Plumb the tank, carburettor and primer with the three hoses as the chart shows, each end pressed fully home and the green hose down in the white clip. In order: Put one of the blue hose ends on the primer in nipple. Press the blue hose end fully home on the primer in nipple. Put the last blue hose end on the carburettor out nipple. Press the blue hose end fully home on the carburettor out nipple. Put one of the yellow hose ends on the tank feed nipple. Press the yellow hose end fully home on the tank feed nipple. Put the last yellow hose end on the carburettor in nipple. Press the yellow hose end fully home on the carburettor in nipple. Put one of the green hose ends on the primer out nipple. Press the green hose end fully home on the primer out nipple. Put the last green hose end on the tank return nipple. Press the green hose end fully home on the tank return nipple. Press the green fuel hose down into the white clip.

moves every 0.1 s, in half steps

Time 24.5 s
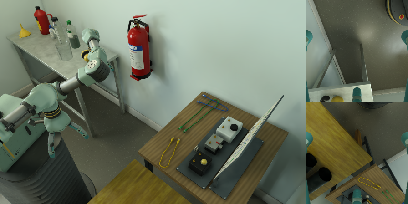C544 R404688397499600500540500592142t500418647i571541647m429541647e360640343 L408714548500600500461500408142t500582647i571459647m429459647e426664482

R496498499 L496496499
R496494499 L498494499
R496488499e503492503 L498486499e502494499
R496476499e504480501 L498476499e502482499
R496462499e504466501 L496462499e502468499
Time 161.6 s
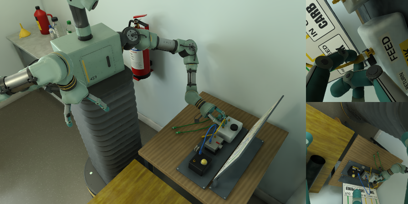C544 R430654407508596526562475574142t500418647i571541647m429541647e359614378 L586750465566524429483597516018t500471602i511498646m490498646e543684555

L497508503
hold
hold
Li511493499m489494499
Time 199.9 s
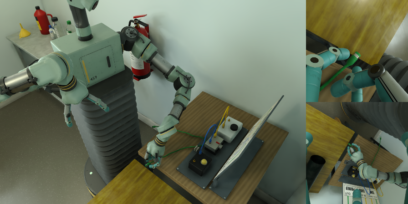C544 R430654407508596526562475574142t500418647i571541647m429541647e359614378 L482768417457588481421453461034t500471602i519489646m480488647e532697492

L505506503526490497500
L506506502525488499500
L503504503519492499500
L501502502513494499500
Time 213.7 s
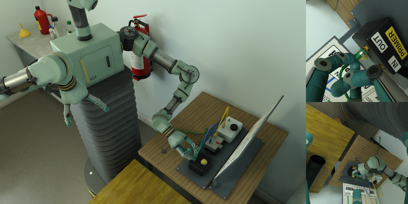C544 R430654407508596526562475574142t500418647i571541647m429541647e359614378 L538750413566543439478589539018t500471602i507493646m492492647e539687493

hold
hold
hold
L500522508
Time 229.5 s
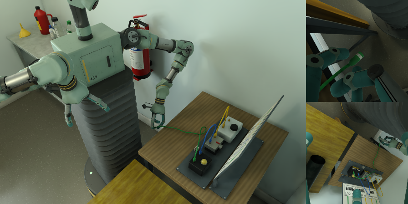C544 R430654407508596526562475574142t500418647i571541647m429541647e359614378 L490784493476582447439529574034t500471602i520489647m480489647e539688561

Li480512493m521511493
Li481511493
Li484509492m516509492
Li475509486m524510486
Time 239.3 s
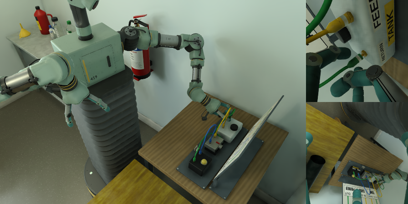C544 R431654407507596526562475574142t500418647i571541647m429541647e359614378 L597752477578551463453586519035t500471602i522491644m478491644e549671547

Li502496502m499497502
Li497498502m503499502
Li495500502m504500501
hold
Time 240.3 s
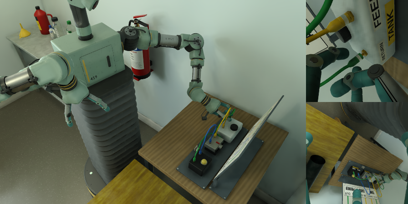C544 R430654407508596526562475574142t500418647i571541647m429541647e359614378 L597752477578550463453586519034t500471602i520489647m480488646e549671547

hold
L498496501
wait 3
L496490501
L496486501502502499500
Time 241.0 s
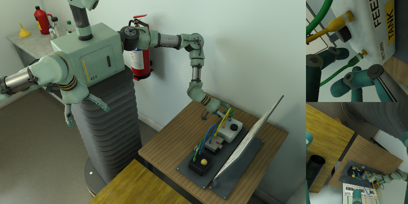C544 R430654407508596526562475574142t500418647i571541647m429541647e359614378 L596752477578550463453586519034t500471602i520489647m480488646e549671547

L496482501
L498482501504502499500
hold
L498492501
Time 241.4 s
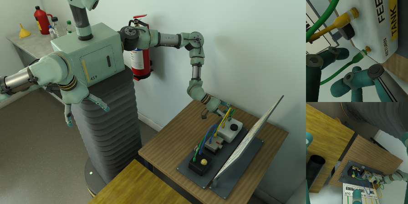C544 R430654407508596526562475574142t500418647i571541647m429541647e359614378 L596749477578551464454586521034t500471602i520489647m480488646e549669548

hold
hold
L498496501i482510496m519511495
Li480511494m520511494
Li482510494m517510494
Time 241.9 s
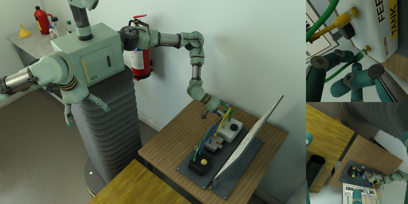C544 R430654407508596526562475574142t500418647i571541647m429541647e359614378 L596749477578551464454586521017t500471602i510495645m491495644e549669548

Li486508493m514508493
Li481509488m519509488
L498500501500500500500i481508489m519508489
Li482506489
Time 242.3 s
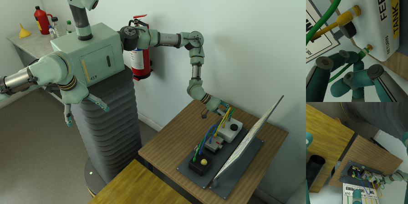C544 R430654407508596526562475574142t500418647i571541647m429541647e359614378 L596748477578550464454586521014t500471602i508498645m492499644e549669549

Li483505490m519505489
hold
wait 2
L498506499
L498510499502500501500
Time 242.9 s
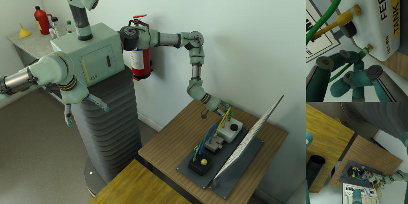C544 R430654407508596526562475574142t500418647i571541647m429541647e359614378 L596748477579550464455587521014t500471602i508499645m492499645e549669549

L496514501
L493520502
L493524502
L493526502
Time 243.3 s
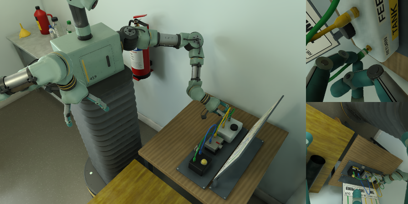C544 R430654407508596526562475574142t500418647i571541647m429541647e359614378 L596749477579549464456587521015t500471602i508497645m492496645e549670548

L495524503
L497522503m518509488
hold
hold
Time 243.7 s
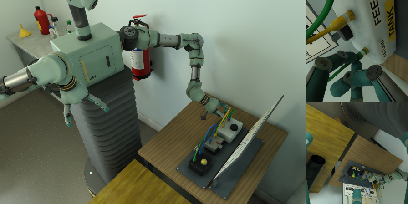C544 R430654407508596526562475574142t500418647i571541647m429541647e359614378 L596750477579549464456587521016t500471602i509495645m492495645e549671547

hold
L499508502
L500502500
L502498499
L502494499e504492493
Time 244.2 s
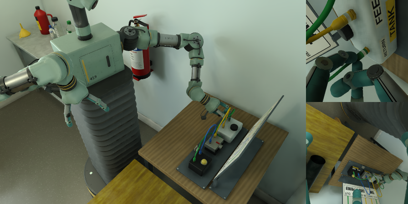C544 R430654407508596526562475574142t500418647i571541647m429541647e359614378 L596750477579550464455587522015t500471602i508497645m492497645e549670548

hold
L500498500
hold
hold
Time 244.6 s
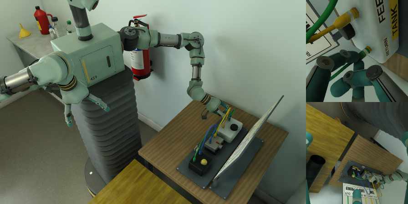C544 R430654407508596526562475574142t500418647i571541647m429541647e359614378 L596749477579550464455586522014t500471602i508500645m492499644e550669547

hold
Li513492499m485492500
Lm487492499
Li513492498m487492498
Li511493501m488492501
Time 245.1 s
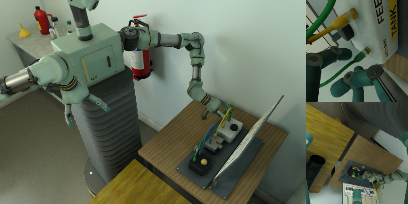C544 R431654407508596526562475574142t500418647i571541647m429541647e359614378 L597750477578551464454586522032t500471602i520492643m480492642e550669547

L498496501i503496503m496496503
Li499497503m500498503
Li497499502m504500502
hold
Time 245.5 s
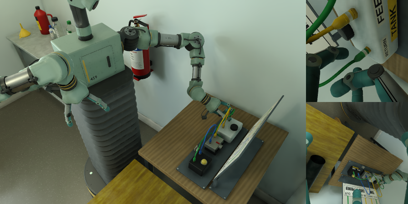C544 R430654407508596526562475574142t500418647i571541647m429541647e359614378 L596750477578551464454586522035t500471602i521489646m479489646e550669547

Lm502500501
Li499500501
hold
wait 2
L493494502
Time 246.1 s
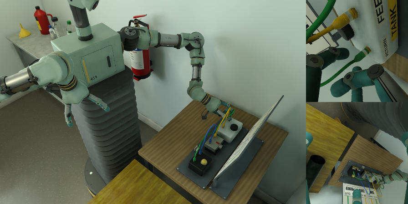C544 R430654407508596526562475574142t500418647i571541647m429541647e359614378 L597750477578551464454586522034t500471602i520489647m480489647e550669547

L488492505
L481490507
L472486511498498501500
L458482511494492507500
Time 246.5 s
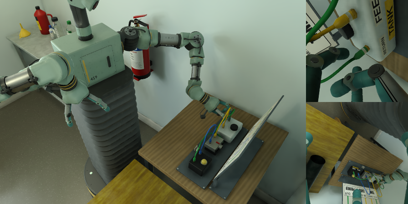C544 R431654407508596526562475574142t500418647i571541647m429541647e359614378 L594749478578551464454586522034t500471602i520489647m480489647e549669549

L445480510490486514500
L434478505485478525500
L430478500480470534500
L428480491478464542500e505488491
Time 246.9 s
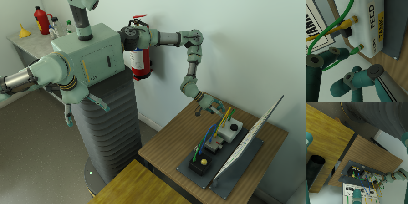C544 R430654407508596526562475574142t500418647i571541647m429541647e359614378 L584746479575558469442581509034t500471602i520489647m480489647e549668552

L433484480475462545500e508488479
L445488466475460545500
L456496457475460545500
L469500448475460545500
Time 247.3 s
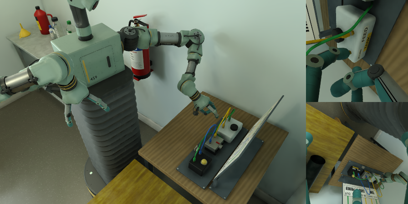C544 R430654407508596526562475574142t500418647i571541647m429541647e359614378 L574745474564573475423562482034t500471602i520489647m480489647e550666548

L478502442476462543500
L486502444477468537500
L490502452481474530500
L492502467488480522500
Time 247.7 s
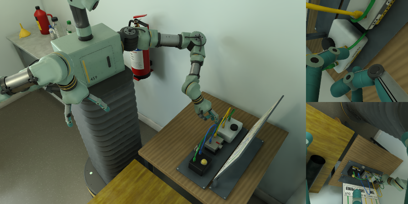C544 R430654407508596526562475574142t500418647i571541647m429541647e359614378 L571746465551583477418539459034t500471602i520489647m480489647e551666541

L493500479492488514500
L494498490496494507500
hold
L498498499
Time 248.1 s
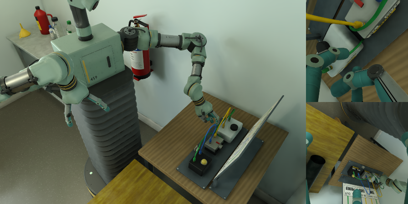C544 R430654407508596526562475574142t500418647i571541647m429541647e359614378 L570746462547585477418532453034t500471602i520489647m480489647e552666539

hold
hold
hold
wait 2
Le495520505
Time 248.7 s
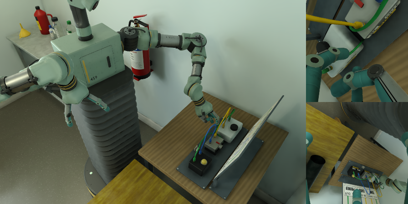C544 R430654407508596526562475574142t500418647i571541647m429541647e359614378 L570746462547585477418532453034t500471602i520489647m480489647e552667539

Le491536512
Le488546515
Le486548515
Le484550514
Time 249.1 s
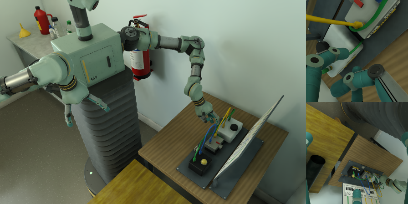C544 R430654407508596526562475574142t500418647i571541647m429541647e359614378 L570746462547585477418532453034t500471602i520489647m480489647e550673542

Le482550512
Le483548510
Le481550509
Le478554506
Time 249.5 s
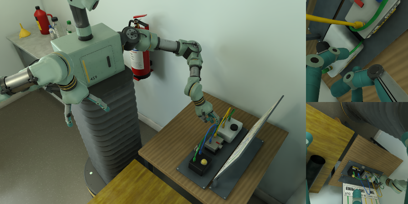C544 R430654407508596526562475574142t500418647i571541647m429541647e359614378 L570746462547585477418532453034t500471602i520489647m480489647e547681545

Le476556506
Le474556505
Le470560502
Le467562499
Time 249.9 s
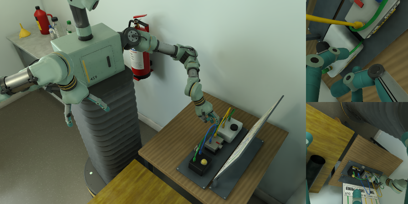C544 R430654407508596526562475574142t500418647i571541647m429541647e359614378 L570746462547585477418532453034t500471602i520489647m480489647e542690546

Le464564496
Le461566491
Le458568488
Le453572483
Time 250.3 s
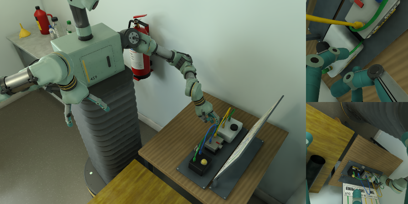C544 R430654407508596526562475574142t500418647i571541647m429541647e359614378 L570746462547585476418532453034t500471602i520489647m480489647e536701546

Le448572478
Le443572472
Le441570465
Le442564463
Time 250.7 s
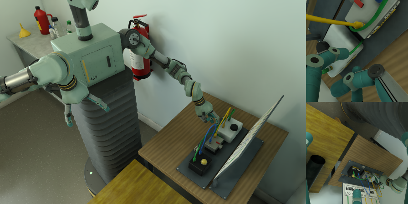C544 R430654407508596526562475574142t500418647i571541647m429541647e359614378 L570746462547585476418532453034t500471602i520489647m480489647e527713542

hold
hold
hold
hold
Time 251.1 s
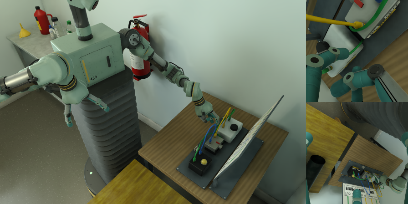C544 R430654407508596526562475574142t500418647i571541647m429541647e359614378 L570746462547585477418532453034t500471602i520489647m480489647e522718539

Lt500507516
Lt500521534
Lt500536539
Lt500533524
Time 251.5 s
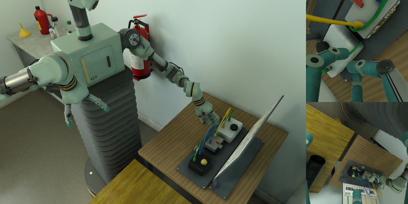C544 R430654407508596526562475574142t500418647i571541647m429541647e359614378 L570746462547585477418532453016t500498639i520489647m480489647e522718539

Lt500531512
Lt500530505
Lt500531503
Lt500524501
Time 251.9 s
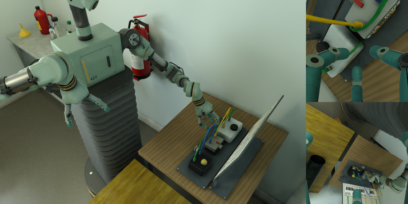C544 R430654407508596526562475574142t500418647i571541647m429541647e359614378 L570746462547585477418532453039t500536647i520489647m480489647e522718539

hold
hold
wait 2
L501500502
L507506504
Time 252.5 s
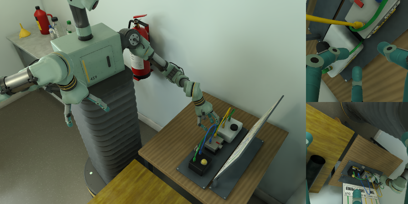C544 R430654407508596526562475574142t500418647i571541647m429541647e359614378 L570746462547585477418532453045t500545647i520489647m480489647e522718539

L515514504
L520520503
L522522502
L521520499
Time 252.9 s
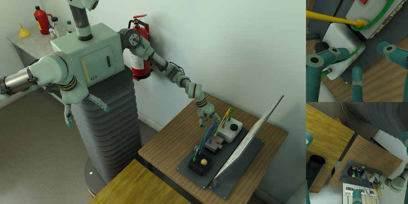C544 R430654407508596526562475574142t500418647i571541647m429541647e359614378 L573750462547585477418532453045t500545647i520489647m480489647e522718540

L517518498
L511514499
L507508498
L502504499
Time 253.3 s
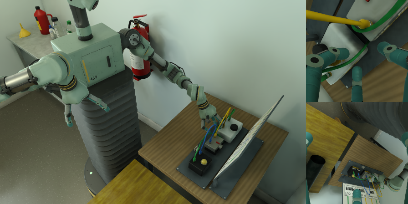C544 R430654407508596526562475574142t500418647i571541647m429541647e359614378 L576753462547585477418532453045t500545647i520489647m480489647e522718539

hold
hold
L499498502
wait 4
Li482510496m518510496
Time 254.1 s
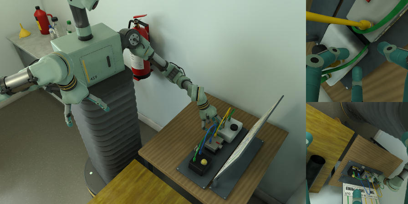C544 R430654407508596526562475574142t500418647i571541647m429541647e359614378 L576753461547585477418532453045t500545647i520489647m480489647e522718539

Li481511495m519511495
Li484509495m516509495
hold
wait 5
L495494503499500502500
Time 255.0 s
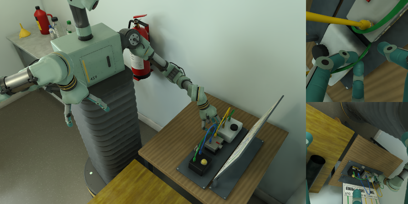C544 R430654407508596526562475574142t500418647i571541647m429541647e359614378 L576753462547585477418532453025t500545647i508498645m492498645e522718539

L492494506499502504500
L487490511496502507500
L479488515492504512500
L472484519487506517500
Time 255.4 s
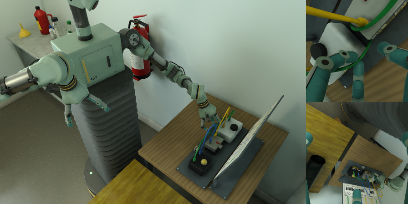C544 R430654407508596526562475574142t500418647i571541647m429541647e359614378 L574752463543586474416528453025t500545647i508498645m492498645e522718541

L467482524486508521500
L464484527483510524500
L460488526480512530500
L457492528476514537500
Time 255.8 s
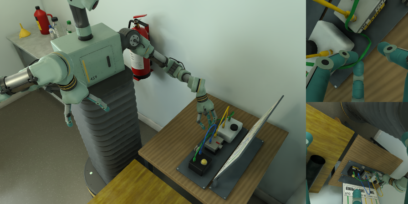C544 R430654407508596526562475574142t500418647i571541647m429541647e359614378 L568750466529589464411512456025t500545647i508498645m492498645e523715550

L453496527472516542500
L451500528469518545500e488490553
L451504528468520549500e482496543
L451508528466520551500
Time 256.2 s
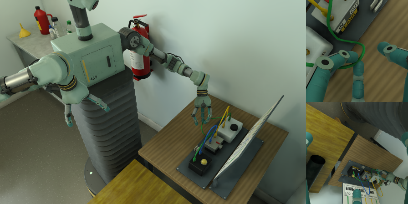C544 R430654407508596526562475574142t500418647i571541647m429541647e359614378 L559751471502585447408481466025t500545647i508498645m492498645e521713560

L453508527466518551500
L458508524469516545500
L464504519476514537500
L472502513483510526500
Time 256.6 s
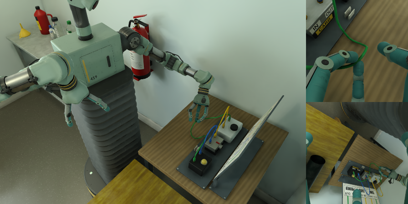C544 R430654407508596526562475574142t500418647i571541647m429541647e359614378 L551752474474570434414451482025t500545647i508498645m492498645e518713564

L481500507487508517500
L488500505
hold
hold
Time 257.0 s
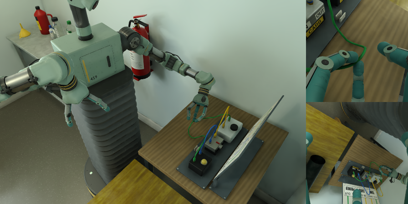C544 R431654407508596526562475574142t500418647i571541647m429541647e359614378 L549752475467564431418444488025t500545647i508498645m492498645e517713564

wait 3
R498500501 L498496499
R498504501e502508499 Le503508497
R498512501e502514499 Le504512499
R496520501e502524501 L498496501e508516502
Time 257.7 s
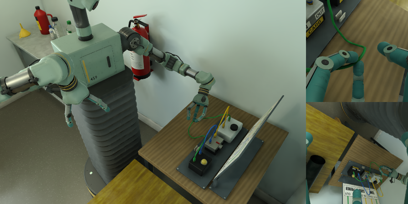C544 R431655407508596526562475574142t500418647i571541647m429541647e359615378 L549752475467564431418444488025t500545647i508498645m492498645e517714564

R496526501e502530501 Le511518505
R498532501e502538499 Le514520508
R498540501e504544499 Le516522509
R498544501e504548499 Le520524512
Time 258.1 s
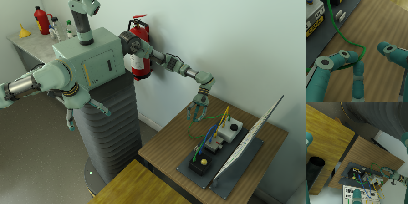C544 R430661407508596526562475574142t500418647i571541647m429541647e359621378 L549752475467564431418444488025t500545647i508498645m492498645e519717566

R498548501e502550501 Le520524512
R498550501e502552501 Le520524510
R498550501e502552499 Le520524510
R496548501e502552499 Le521524508
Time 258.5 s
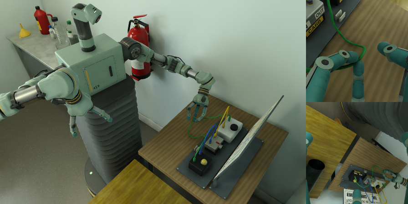C544 R431670407508596526562475574142t500418647i571541647m429541647e359630378 L549752475467565431418444488025t500545647i508498645m492498645e522721569

R496546501e502552501 Le521524508
R496542501e502546501 Le519522505
R498538501e502540501 Le517518505
R498532501e504534499 Le514516502
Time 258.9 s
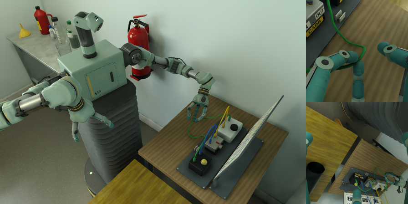C544 R430678407508596526562475574142t500418647i571541647m429541647e359638378 L549752475467564431418444488025t500545647i508498645m492498645e525725570

R498524501e502528499 L498498501
R498516501
R498508501
hold
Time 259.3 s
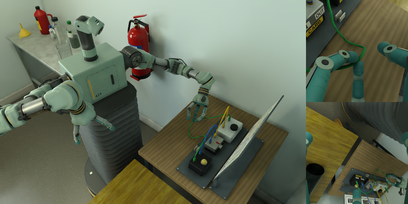C544 R431681407508596526562475574142t500418647i571541647m429541647e359642378 L549752475467564431418444488025t500545647i508498645m492498645e526727571

hold
hold
Rt500508500i494496500m506496500
Rt500518504i482489504m518489504
Rt500546507i468482506m532482506
